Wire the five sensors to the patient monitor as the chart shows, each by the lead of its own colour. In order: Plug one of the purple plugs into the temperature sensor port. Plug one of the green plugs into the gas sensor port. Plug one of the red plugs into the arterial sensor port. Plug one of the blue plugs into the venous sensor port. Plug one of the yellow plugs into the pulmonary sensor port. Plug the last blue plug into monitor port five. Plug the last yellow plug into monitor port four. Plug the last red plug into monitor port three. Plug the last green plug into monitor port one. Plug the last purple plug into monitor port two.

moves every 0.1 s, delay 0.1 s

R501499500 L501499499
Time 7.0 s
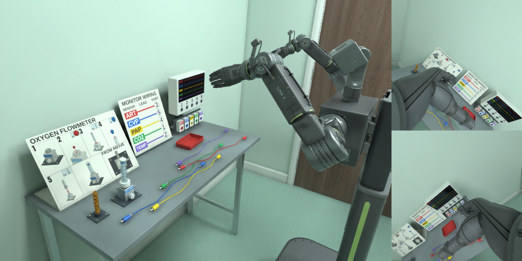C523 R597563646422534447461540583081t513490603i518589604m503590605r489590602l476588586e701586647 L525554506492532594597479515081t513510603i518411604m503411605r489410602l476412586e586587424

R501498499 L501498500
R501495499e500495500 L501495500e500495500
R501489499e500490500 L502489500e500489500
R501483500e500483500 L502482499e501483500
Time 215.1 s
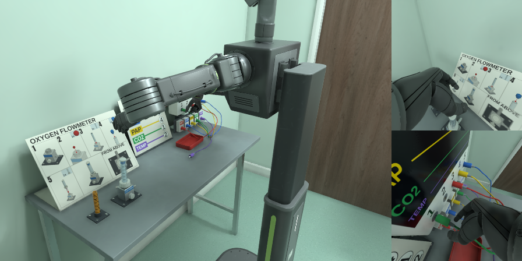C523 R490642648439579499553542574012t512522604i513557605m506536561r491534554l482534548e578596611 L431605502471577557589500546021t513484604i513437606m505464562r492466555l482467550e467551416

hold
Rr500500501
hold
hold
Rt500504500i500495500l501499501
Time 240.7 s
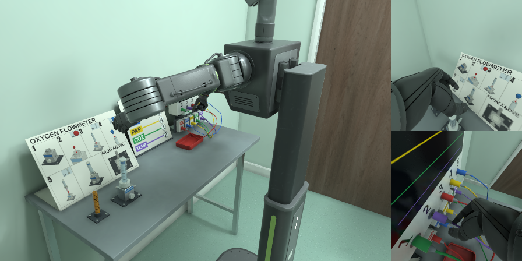C523 R499642658441580497553542574001t513529605i514548606m506537562r492534555l482533550e583596612 L431605502471577557589500546021t513484604i513437606m505464562r492466555l482467550e467551416

Rt500505500i501494499
R501499500t500505500
Rt500506500i501495499
Rt500507499
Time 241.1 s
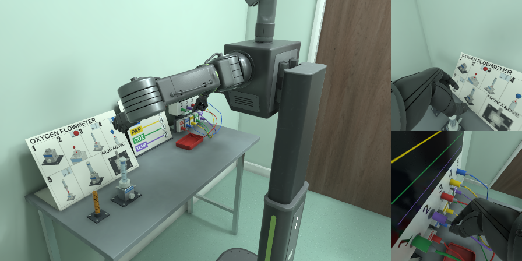C523 R499642658441580497553542574000t513533605i514544606m506537562r492534555l482533550e583596612 L431605502471577557589500546021t513484604i513437606m505464562r492466555l482467550e467551416

Rt500508498i500494498
R500499501t501515494i502485494m500500499r500501498l500500499
Rt502523489i504477489m500500497r500500497l500500498
R499500501t503525488i505475488
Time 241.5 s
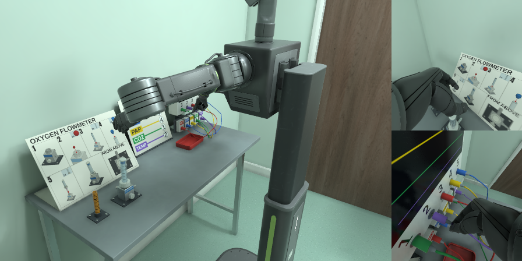C523 R499642658441580497553542574000t512534606i514544606m506537562r492534555l482533550e583596612 L431605502471577557589500546021t513484604i513437606m505464562r492466555l482467550e467551416

R498500501m500500497r500500498l501500498
R497499502m500500497r500500498l501500498
R495499503r500500498
R493499504m500500497r500500498l500500498
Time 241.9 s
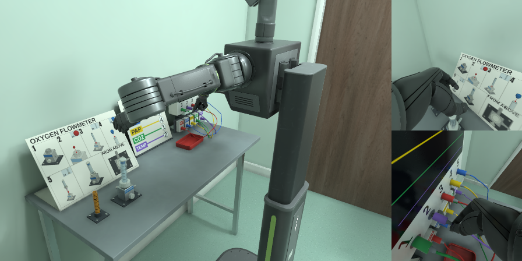C523 R499642658441580497553542574000t512535605i514542605m506537558r492534552l483533547e582596612 L431605502471577557589500546021t513484604i513437606m505464562r492466555l482467550e467551416

R491500505r500500498l500500498
R489500506m500500498r500500498
R487500507m500500498l500501499
R486500508r499501499l500501499
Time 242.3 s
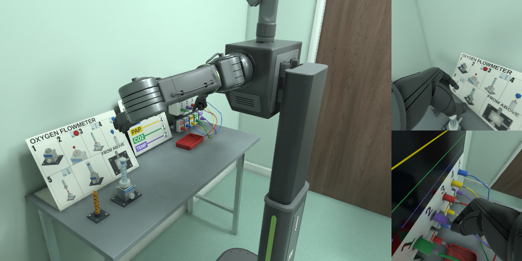C523 R498642659441581497553542574000t511536605i514542605m506537555r492534550l483533545e580596612 L431604502470577557589500546021t513484604i513437606m505464562r492466555l482467550e467551416

R486500508m500501498
R487499507r500501499l500501499
R488497506r500501499
R488496506l500501499
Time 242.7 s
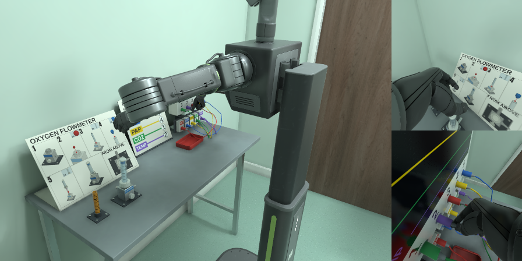C523 R495643661441581497553542573000t504542601i514540604m505538553r492534548l482534544e576595612 L431604502470577557589500546021t513484604i513437606m505464562r492466555l482467550e467551416

R488496507t511517493r500501499
hold
R488496506
hold
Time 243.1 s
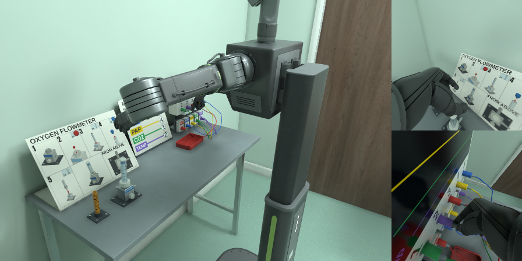C523 R495643661441581497554542573000t503543601i514540605m505539553r492535547l482535543e575595612 L432604501470577557589500546021t513484604i513437606m505464562r492466555l482467550e467551416

hold
R489496506t512513495i504482490m500499501r499500501l500500501
R490497506t511498501i501497498m500500502r500499503l501499503
R492497505t508480504i499515501m500498505r500499506l501498506
R494498504t507474504i498521501m500498506l500499504
R498499503t510475502i499522500
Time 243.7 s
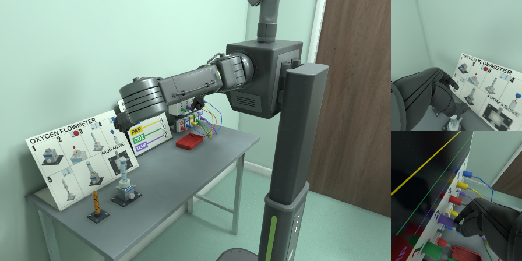C523 R495643661441581497554542573000t502542601i514542605m505539554r492535549l482534545e575595612 L432604501470577557589500546021t513484604i513437606m505464562r492466555l482467550e467551416

R505502497t506486500r500500502l500500501
R511499495t503496500i500503500m500500502l500500501
R514497494m500500503r500500502l500500501
R514495495501500501500i500498500l500500501
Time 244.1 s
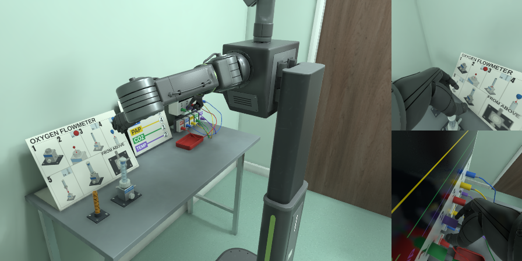C523 R493643662441580497553542574024t513514604i513565605m505537560r492534554l482533549e576595612 L430605502471577557589499546021t513484604i513437606m505464562r492466555l482467550e467551416

R513492496
R514486494501500501500t500501500m500500501r500499501e521496506
R516480492501500502500e526490510
R519473486502500504500e533483514
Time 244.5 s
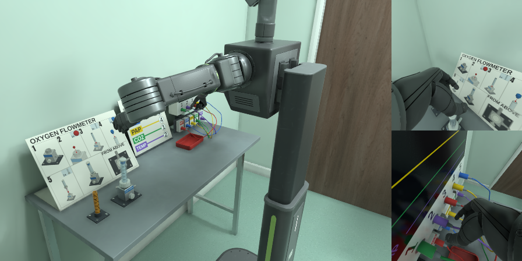C523 R498640660440580498553542574022t513516605i513563605m505537562r492534555l482533549e581595612 L431605502471577557589500546021t513484604i513437606m505464562r492466555l482467550e467551416

R523469481503500504500l501499501e538475516
R528467476503499505500e543468517
R532467472503499505500e546467513
R535470471502499505500e546470508
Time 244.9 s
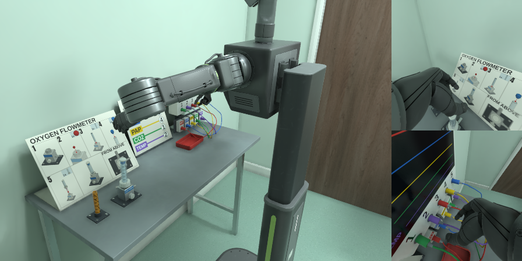C523 R505631655436577501551541576021t513516605i513563605m505537562r492533556l482533550e594588617 L431605502471577557589500546021t513484604i513437606m505464562r492466555l482467550e467551416

R534474472502500504500e542473504
R528480477502500503500
R520485483
hold
